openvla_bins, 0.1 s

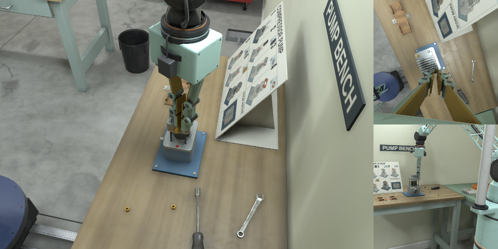R -8 -12 740, -2 68 74, 76 49 -43, 9. Base. Camera 725, 2 -68 -74

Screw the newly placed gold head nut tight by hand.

130 128 128 129 107 106 21 128 128 128
